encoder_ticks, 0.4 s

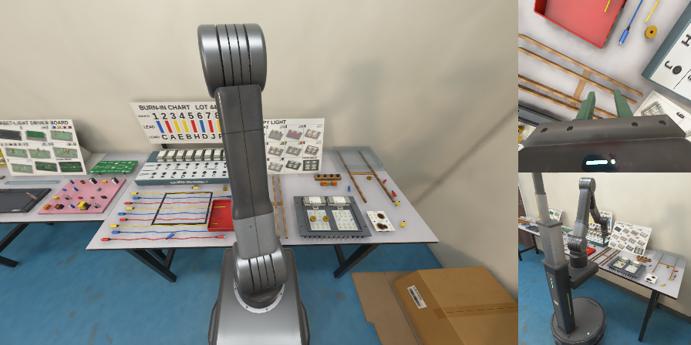R joints -13 32 106 -1 42 71, 456 25 110, -1 -1 -100, 84 55 -1, 35. Torso joints 465. Base. Head 0 45. Camera -87 0 709, 71 0 -71, 0 -100 0
1897,2417,3251,2040,2529,2852,35,465,0,0,2048,2047,2559

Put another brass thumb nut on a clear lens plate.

1826,2436,3216,2045,2544,2800,35,465,0,0,2048,2047,2559
